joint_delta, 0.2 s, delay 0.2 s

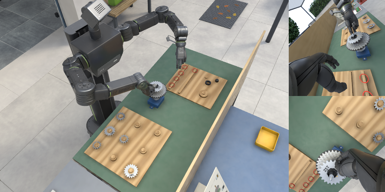R joints 107 26 -109 107 -67 49 -22, 449 71 174, -6 91 -42, 3 -42 -91, 0, tips 18 54 94, 17 60 105, 2 60 108, -8 27 57, -17 28 51. L joints 101 82 -90 115 105 -64 -16, 454 297 212, 0 0 -100, -67 74 1, 49, tips 13 -8 104, 20 -70 105, 5 -70 105, -8 -34 55, -18 -33 49. Torso joints 717. Base. Camera 1067 -626 1259, -45 44 -78, 74 67 -4

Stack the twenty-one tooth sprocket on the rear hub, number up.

R502496497498497501506501t501503498i500493498m500498500r500500501l501500500 Lt500500500i500500500m500500500r500500500l500500499
